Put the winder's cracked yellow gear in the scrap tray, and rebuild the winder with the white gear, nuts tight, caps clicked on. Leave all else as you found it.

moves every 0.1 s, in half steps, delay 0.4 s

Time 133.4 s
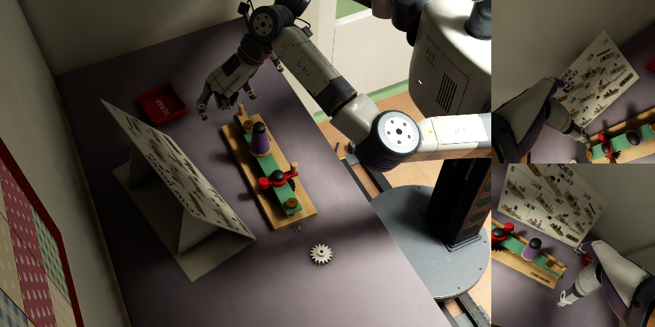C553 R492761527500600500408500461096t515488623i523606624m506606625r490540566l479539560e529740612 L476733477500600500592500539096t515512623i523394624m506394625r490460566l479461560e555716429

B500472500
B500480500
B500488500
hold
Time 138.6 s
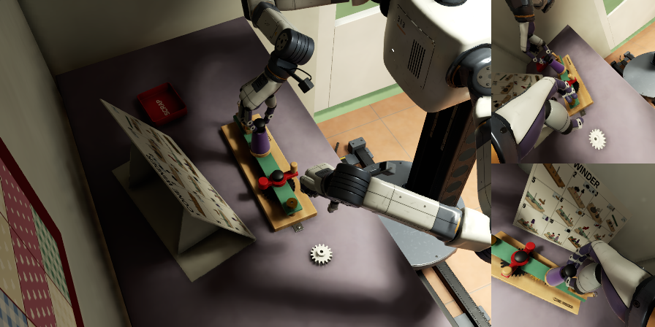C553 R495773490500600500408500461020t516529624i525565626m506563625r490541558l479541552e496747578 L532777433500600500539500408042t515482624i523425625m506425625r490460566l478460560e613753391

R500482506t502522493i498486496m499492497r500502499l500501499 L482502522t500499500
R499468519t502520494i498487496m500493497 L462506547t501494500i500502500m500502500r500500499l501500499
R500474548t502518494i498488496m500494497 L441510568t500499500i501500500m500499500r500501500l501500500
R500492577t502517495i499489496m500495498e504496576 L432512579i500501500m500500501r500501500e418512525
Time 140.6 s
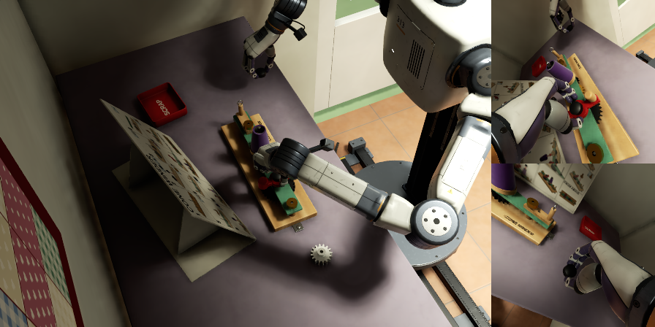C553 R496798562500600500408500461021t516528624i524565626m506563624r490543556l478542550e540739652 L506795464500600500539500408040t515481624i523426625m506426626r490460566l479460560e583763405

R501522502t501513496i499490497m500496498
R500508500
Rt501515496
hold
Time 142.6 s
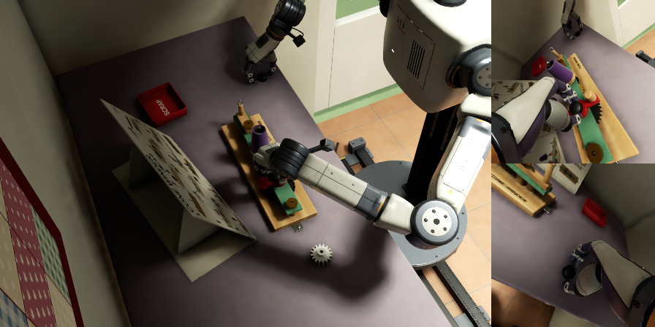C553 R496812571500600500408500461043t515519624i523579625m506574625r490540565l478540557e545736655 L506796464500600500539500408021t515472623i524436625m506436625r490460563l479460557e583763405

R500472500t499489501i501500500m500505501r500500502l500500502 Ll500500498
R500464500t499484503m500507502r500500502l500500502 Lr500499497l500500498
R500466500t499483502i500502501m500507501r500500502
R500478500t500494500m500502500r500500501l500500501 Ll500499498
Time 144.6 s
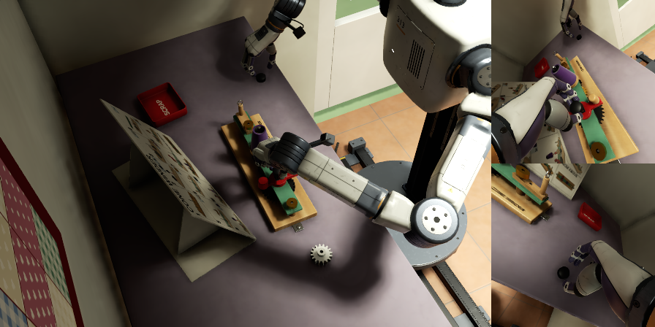C553 R496803570500600500408500461043t515518624i524576626m506576626r490540566l479539559e547735655 L506790464500600500539500408020t517472624i525436625m506438625r490458556l478458551e583761405

R498450398e392542414 L586526432t500480493e605494460
R498454396e394534398 L587536434t500481494i498511497m500509497e610492464
R500458396 L585542436i499510497m500508497
R497460394 L583550437
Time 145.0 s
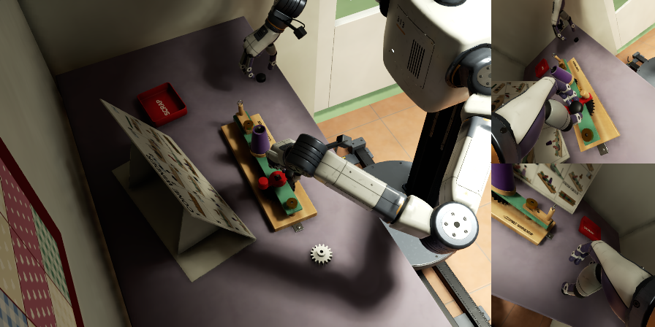C553 R496791553500600500408500461048t515515624i524578626m506579626r490540566l479539559e531744646 L518787455500600500539500408021t517472624i524435625m506437625r490457556l478458551e595759398

R497462394 L578558439t501482494
R499468394 L566566449t501482495
R498470392 L554568458
R498476390e460488376 L532560476
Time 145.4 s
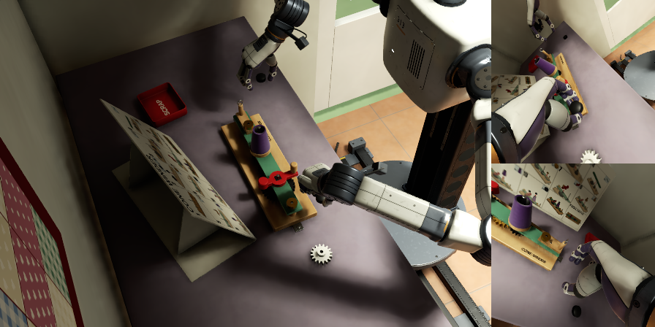C553 R495782531500600500408500461048t515515624i524578626m506579626r490540566l479539559e510750623 L536795441500600500539500408021t516472624i524435625m506437625r490457556l478458551e619757392

R498482392 L512542490
R499496400 L500524500
R499510413
R498524446 L500500500
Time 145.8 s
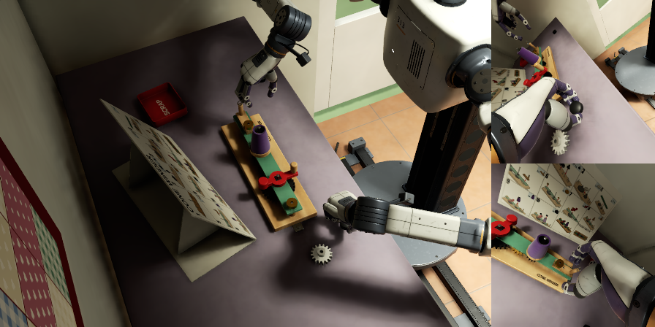C553 R495775505500600500408500461048t515515624i524578626m506579626r490540566l479539559e499750597 L548810432500600500539500408021t516472624i524436625m507437625r490457556l478458551e633756392

R499534475
R499536496
R498532501
R501520502
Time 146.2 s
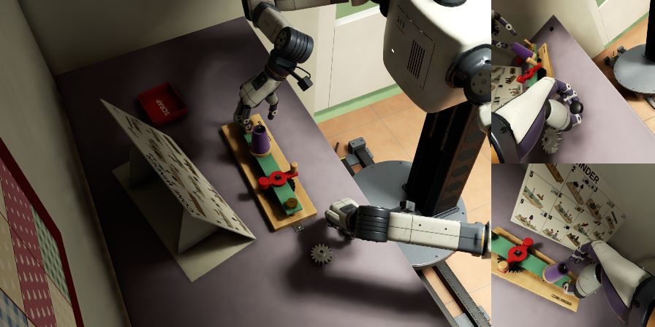C553 R495777490500600501408501461048t515515624i524578626m506579626r490540566l479539559e497750578 L548812432500600500539500408021t516472624i524436625m507437625r490457556l478458551e633757392

hold
hold
R500500500
Rt500506500i500494500m500494500 Lt500486496i499507498m499506497
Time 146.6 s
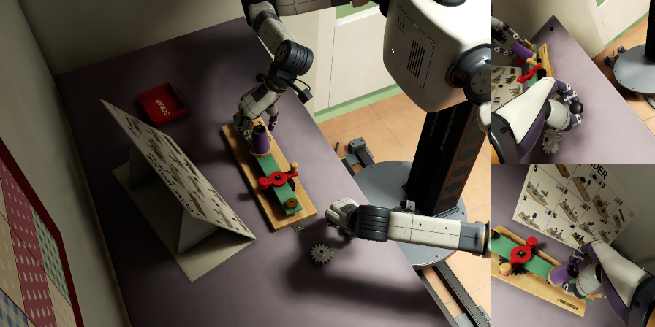C553 R495783490500600500408500461048t515515624i524578626m506579626r490540566l479539559e498754579 L548812432500600500539500408021t516472624i524436625m507437625r490457556l478458551e633756392

Lt500495499i500502499m500502499
Ri500494500m500494500 Lt500501500i500499500m500499500
Rt500504500i500494500m500494500 Lt500503500i500497500m501497500
Rt500504500i500494500m500494500 Lt500505500i500495500m500495500
Rt500499500i500498500m500494500 Lt500516500i500483500m500481500r500502504l500502503
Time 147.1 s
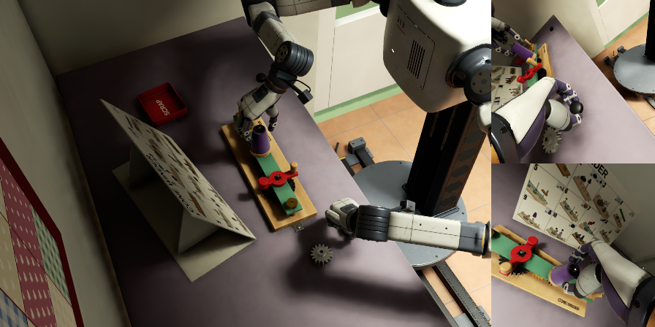C553 R495783490500600500408500461042t515518624i524575626m506576626r490540566l479539559e498754579 L548812432500600500539500408022t516473624i524435625m506437625r490457556l478458551e633756392

Rt500503499i500497499m500498499 Lt500512500i500487500m500484500l500501503
Rt501512498i499493498m500496498r500500498l500500499 Lm500490500r500502507l501502505
Rt501519496i499490498m500493497r500500497l501500497 Li499498500r500500504l501501503
Ri499491498 Lr500500504l501502504
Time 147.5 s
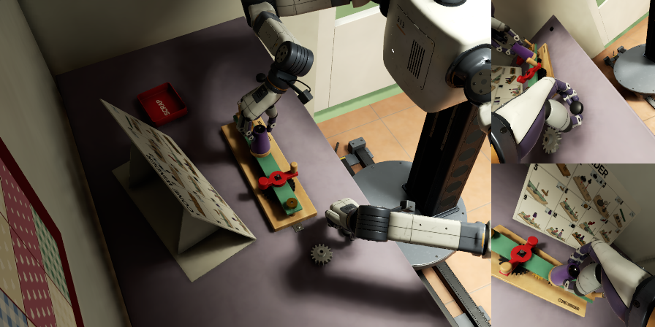C553 R495783490500600500408500461034t515521625i524569626m506569626r490540566l479539559e498754579 L548812432500600500539500408037t515480624i524427625m507428625r490457557l478458551e633756392

Rt502518496i499489498m500492497r500500497l501501497 Lr500500502
Rt502515497i499491498m500493498r500500497 Lr500500502l500501502
Rl500500498 L500496500r500500502l500500502
Rm499493498r500500497l500500498 L500480500
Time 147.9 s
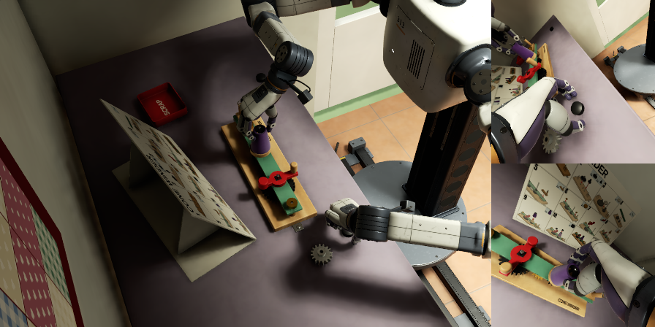C553 R495783490500600500408500461031t515522624i524568626m506568625r490540564l479539557e498754579 L548812432500600500539500408054t515488624i524419625m507418625r490459563l479460556e633756392

Rl500500498 L497460503r500501501
L479442515
R500500500r500501498l500501498 L461434531
L443432545
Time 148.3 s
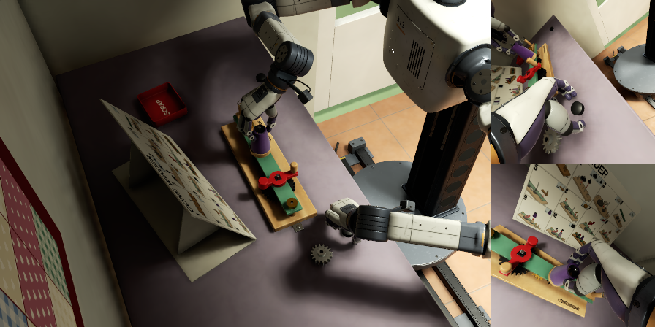C553 R495783490500600500408500461031t515522624i525568626m507568625r490540561l479540555e498754579 L548811432500600500539500408055t515488624i523419625m507418625r490459565l479461559e633756392

R500496500 L432438552
R500480500r499501499l500501499 L423444557e399508512
R500458500 L420452560e395504517
R500428500e493456490 L419462562e393504526
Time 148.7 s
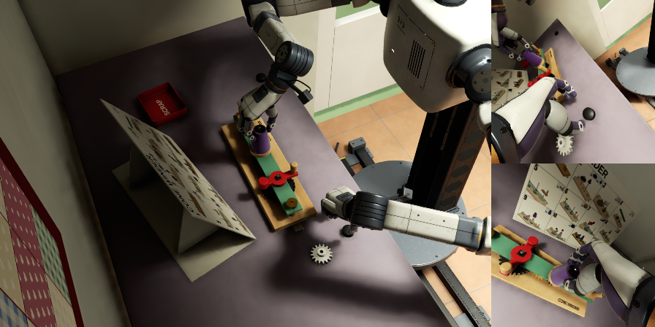C553 R495783490500600500408500461031t515522624i524568626m506568625r490541558l479541552e498754579 L542799436500600500539500408055t515488624i523419625m507418625r490460566l479461559e624757392

R500408500r500502499e492440488 L417470565e397500531
R499402502e493422496 L417484565e403500538
R495414512e495414512 L422500561e446502523
R481434533e500426540 L439522548e440514535
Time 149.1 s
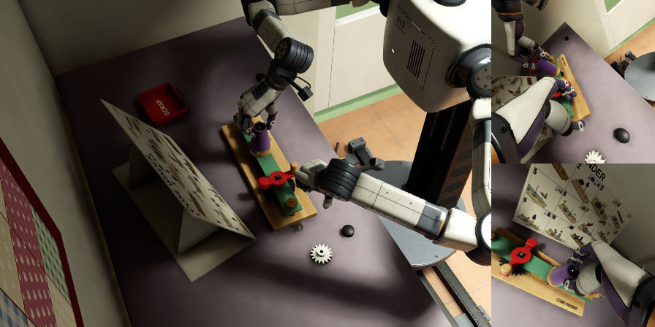C553 R495778490500600500408500461031t515522624i524568626m506568625r490542557l478542551e497749578 L526788448500600500539500408055t515488624i523419625m507418625r490460566l479461560e602758395

R467460556e505460563 L461540529
R454490577 L481548514
R448512589 L495544504
R447530595 L500538500
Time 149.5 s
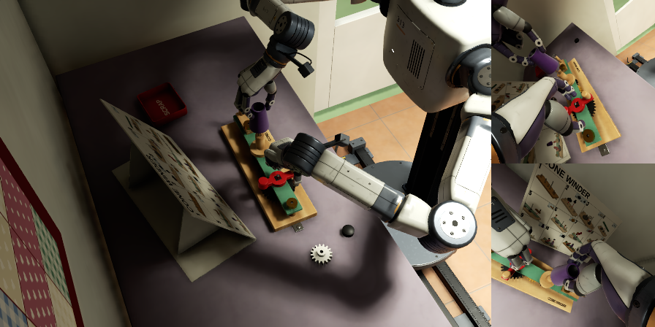C553 R494759491500600500408500461031t515522624i524568626m506568625r490543556l478542551e496733580 L509786461500600500539500408055t515488624i523419625m507418625r490460566l479461560e584759403

R449538593 L502532499
R450550588t502516496i498490497 L500518500
R450558584 L500508500
R454566581t502518495m500492497
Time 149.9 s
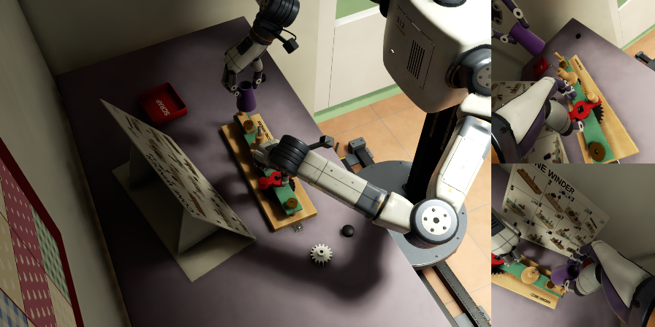C553 R484757508500600500408500461031t515522624i524568626m506568625r490543556l478542551e499735600 L506795464500600500539500408055t515488624i523419625m507418625r490460566l479461560e583764405

R458572575t502520495i498489497
R462582568t502521495i498488497m500491497
R467588558
R474594544t501518496i499489498m500493498
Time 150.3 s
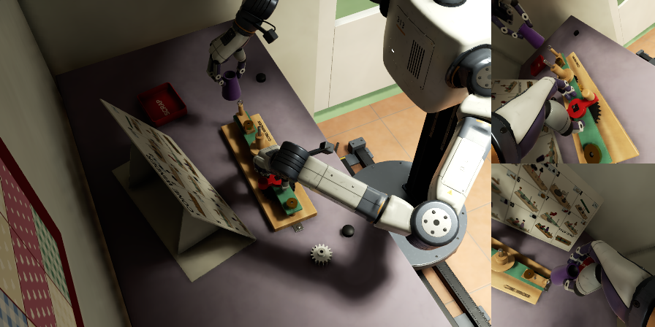C553 R474768526500600500408500461031t515522624i524568626m506568625r490543556l478542551e506742619 L506798464500600500539500408055t515488624i523419625m507418625r490460566l479461560e584765405

R483592528t501520495i499488497m500492497
R492574515t501518496i499489497m500493497
R497550505t501520495i498488497m500492497
R500524500t501515497i499491498m500494498
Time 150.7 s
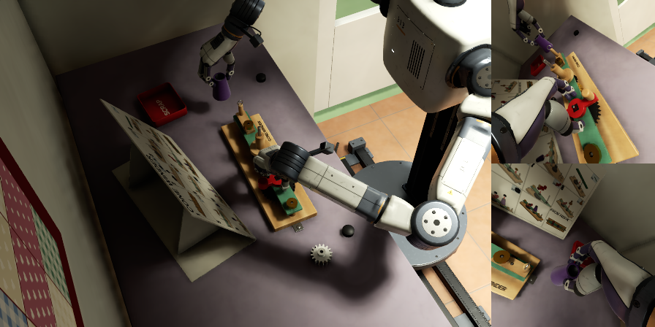C553 R466786540500600500408500461031t516523624i523568626m506567625r490543556l478542551e514748629 L506798464500600500539500408055t515488624i523419625m507418625r490460566l479461560e584765405

hold
hold
Rt501512498i499493499m500496499 Lt500495500i500505500m500505500
Rt500504499i499498499m500498499
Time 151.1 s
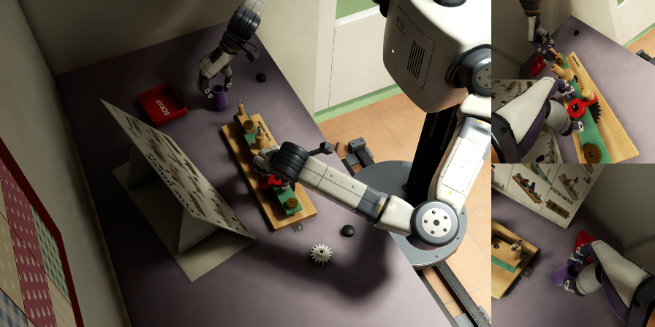C553 R464800542500600500408500461031t515522624i524568626m506568625r490543556l478542551e516751631 L506798464500600500539500408055t515488624i523419625m507418625r490460566l479461560e584765405

Rt500499500i500501500m500501500 Lt500495500i500505500m500505500
Rt500497500i500503500m500503500 Lt499496500i500504500m500505500
Rt500495500i500505500m500505500 Lt499496500i500504500m500505500
Rt500491500i500512500m500511500r500498503l500498504 Li500504500m500505500
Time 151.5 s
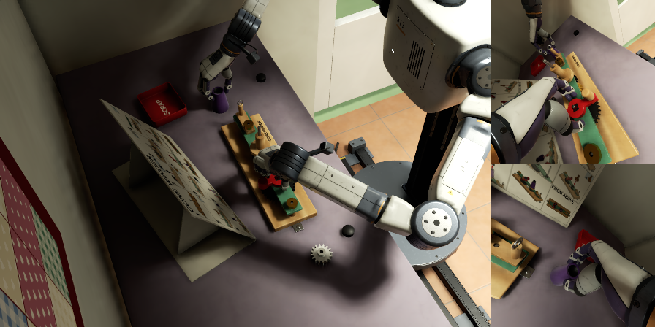C553 R464800542500600500408500461032t515522624i524568626m506568626r490543556l478542551e516751631 L506798464500600500539500408048t516485624i523422625m507422625r490460566l479461560e584765405

Rt500495500i500509499m500508500r500499503l500499503 Lt500501500i500499500m500501500
Rt500498500i500504499r500498506l501498505 Lt501491499i500503500m500504499r500500499l500499499
Rt500501500r500499504l500500503 Lt502480496i499508498m499508497r500500497l501500497
Rl500500503 Lt502474494i499512498m499512496l501500497
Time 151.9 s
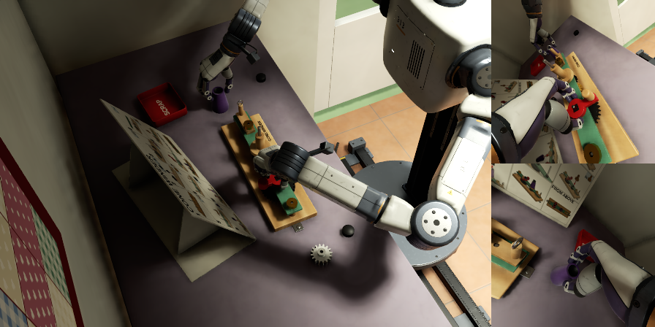C553 R464800542500600500408500461044t515516624i524575626m506574626r490543557l478541552e516751631 L506798464500600500539500408040t515482624i523426625m507427625r490460566l479461560e584765405

Rr500500502l500500502 Lt502476494r500500497l501499497
Rr500500502 Lt502475493i499513497m500514496r500500497l501499497
R500496500r500500502l501500501 Lr500500497
R500482500r500500502l501500501 Lr500500497l500500498
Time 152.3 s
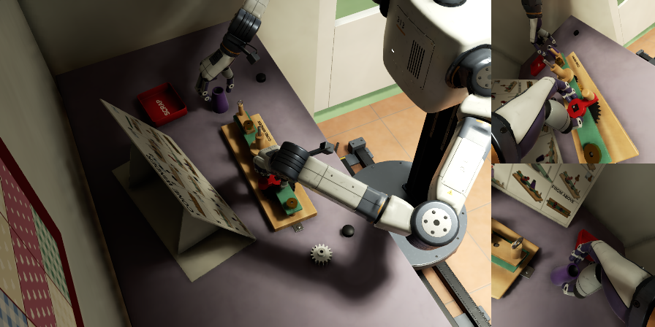C553 R464800542500600500408500461050t515514624i524579625m506579626r490541562l478540557e516751631 L506798464500600500539500408037t515479624i524427625m506427625r490460563l479461557e584765405

R501462498 Lr500500497l500500498
R510442484l500499501e489480493
R519432467r500499501e478478477 Lr500499498l500499498
R531434445
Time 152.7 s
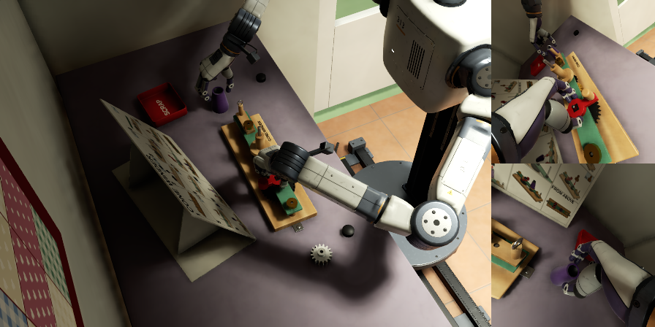C553 R464798542500600500408500461050t515514624i524579625m506579626r490541565l479540559e516751631 L506798464500600500539500408037t515479624i524427625m506428625r490460560l479460554e584765405

R541442427 L500496500
R546452417 L500480500t501475493r499499499l500499499
R548462416 L499462498
R551468413e458490417 L502450493
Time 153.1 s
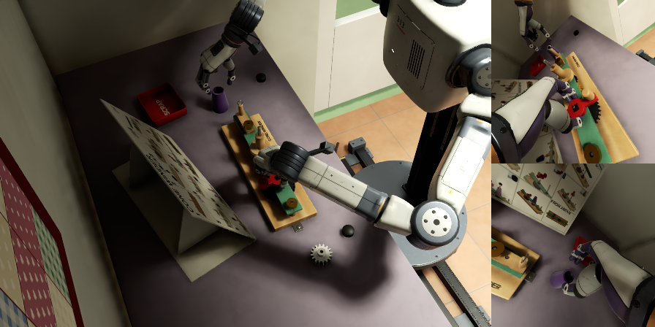C553 R468786536500600500408500461050t515514624i524579625m506579626r490540566l478539559e512747626 L506798464500600500539500408037t515479624i524427625m506428625r490459557l479459552e584765405

R552474411 L505450482r500498499
R552484409 L511460453
R551492407 L519474425
R552502409 L523490403
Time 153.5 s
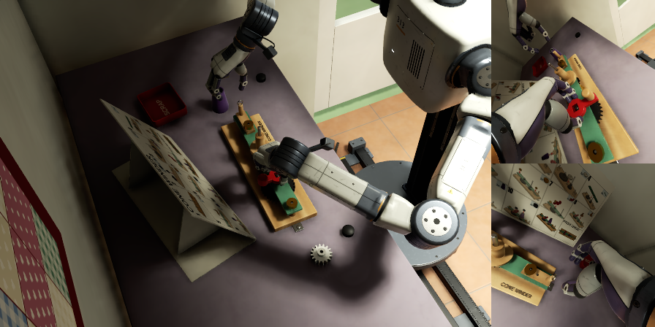C553 R478777518500600500408500461050t515514624i524579625m506579626r490540566l478539559e503746610 L506792463500600500539500408037t515479624i524427625m506428625r490459557l478458551e583762405

R550512416e487502408 L525504396e552488472
R537530436 L527512396
R521540460 L525518398
R510544484 L525524398
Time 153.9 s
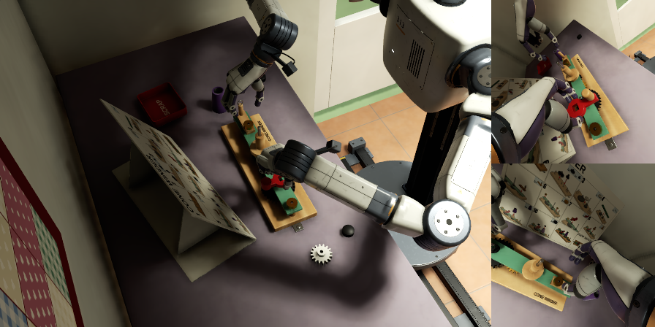C553 R491775497500600500408500461050t515514624i524579625m506579626r490540566l478539559e497746589 L510786447500600500539500408037t515479624i524427625m506428625r490457556l478458551e589759400

R503538495 L524528399
R500534500 L524532401
R500528500 L524538401
R500518500 L525544403e519498494
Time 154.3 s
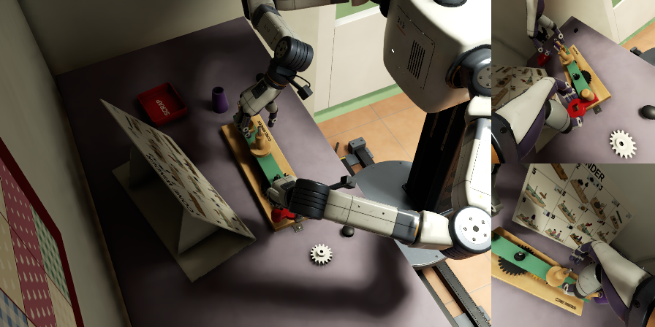C553 R495782490500600500408500461050t515514624i524579625m506579626r490540566l478539559e497749579 L515789428500600500539500408037t515479624i524427625m506428625r490457556l478458551e600758396

L523550409
L518556423
L516562437
L508554464
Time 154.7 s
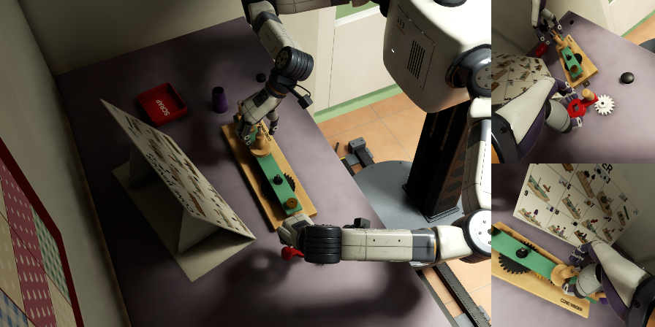C553 R495788490500600500408500461050t515514624i524579625m506579626r490540566l478539559e497753580 L520797406500600500539500408037t515479624i524427625m506428625r490457556l478458551e605758394

L502540487
L500520500
hold
hold
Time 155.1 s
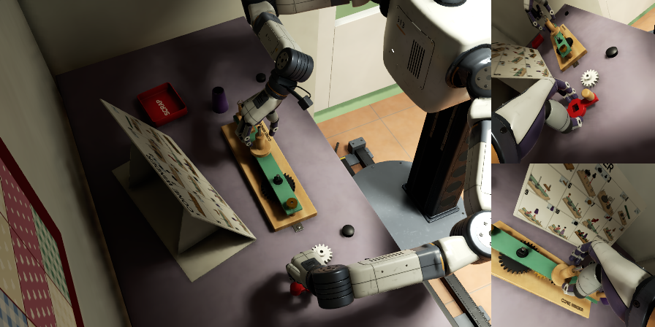C553 R495788490500600500408500461050t515514624i524579625m506579626r490540566l478539559e497753580 L523809393500600500539500408037t515479624i524427625m506428625r490457556l478458551e605761395

hold
Rt500505500i500495500m500494500 Lt502481495i498510498m500510497
Lt501494499i499503499m500504499
Rt500505500i500495500m500494500 Lt500501500i500499500m500499500
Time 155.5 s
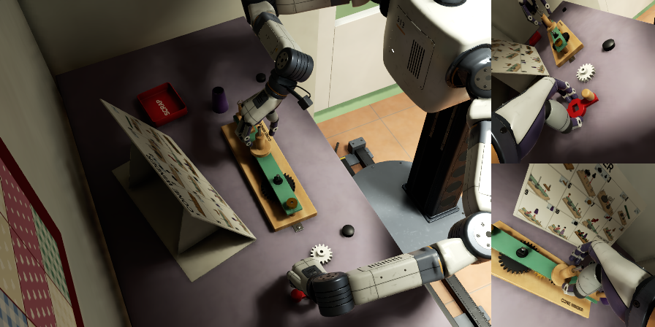C553 R495788490500600500408500461050t515514624i524579625m506579626r490540566l478539559e497753580 L523812393500600500539500408037t515479624i524427625m506428625r490457556l478458551e605762395

Rt500504500i500495500m500494500 Lt500503500i501497500m500497500
Rt500504500i500495500m500494500 Lt500504500i500495500m500495500
Rt500504500i500496500m500494500 Lt500508500i500491500m500491500r500502504l500502504
Rt500505500i500496500m500494500 Lt500506500i500494500m500493500r500501504l500501503
Rt500505500i500496500m500494500 Lm500496500r500502507l500502505
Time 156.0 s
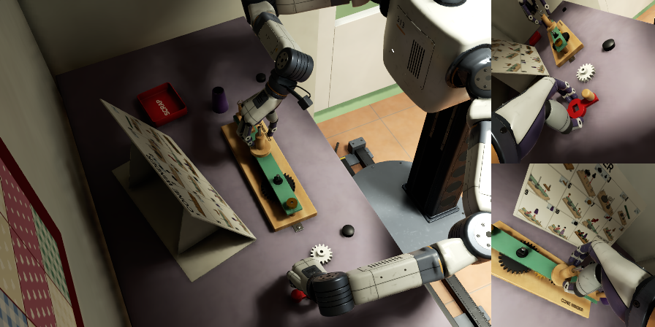C553 R495788490500600500408500461037t515520624i524573625m506571626r490540566l478539559e497753580 L523812393500600500539500408041t515482624i524426625m506426625r490457556l478458551e605762395

Rt500505500i500496500m500494500
Rt500505500i500496500m500499499 Lr500500503l500500502
Rt500505500i500496500 Lr500500502l501500502
Rt500501500i500495500m500500499 Lr500500502
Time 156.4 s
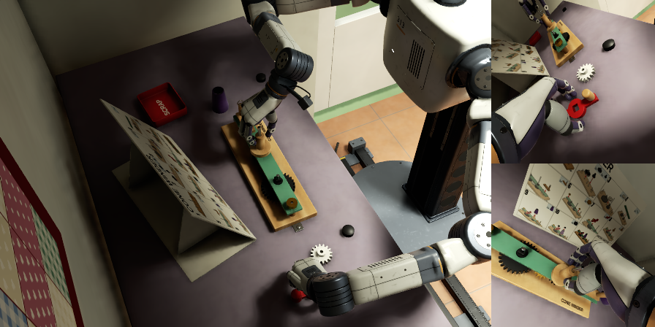C553 R495788490500600500408500461025t515525625i524567625m506564626r490540566l478539559e497753580 L523812393500600500539500408056t515488624i524418625m506418625r490459561l478460554e605762395

Rt500501500i499500500
Rt501509498i499497499m500495499r500501499 Lr500500501l500500502
Rt502518495i498494498m499492497r500500497l501500497 Lr500500501
Rt502523492i499490497m499490496
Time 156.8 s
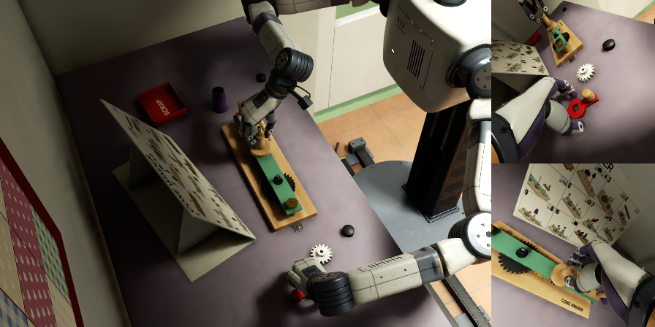C553 R495788490500600500408500461020t515529625i524563626m506563625r490540566l478539559e497753580 L523812393500600500539500408056t515489624i524418625m506418625r490460565l479461558e605762395

Rm499490495r500500497
Ri498488496m500489495r500500497l501501497
Rr500500497 L500496500
Rm500489496r500500497l500500498 L500478500
